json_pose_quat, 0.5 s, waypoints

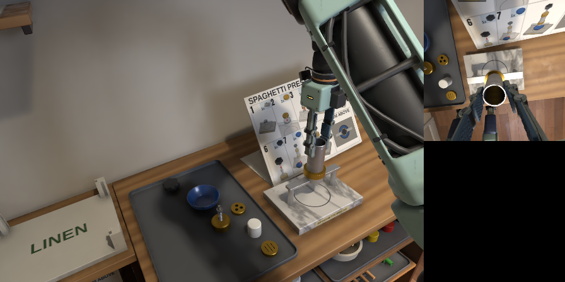R 475 -220 207, -1 1 -100, 12 -99 -1, 43. Base. Camera 1 288 679, 76 -33 -55, -46 -88 -10
{"arm": {"position": [0.475, -0.220, 0.207], "rotation": [0.006, -0.998, -0.061, 0.002], "gripper": 0.043}, "base": [0.000, 0.000, 0.000]}

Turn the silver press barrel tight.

{"arm": {"position": [0.474, -0.220, 0.207], "rotation": [0.006, -0.998, -0.057, 0.002], "gripper": 0.062}}
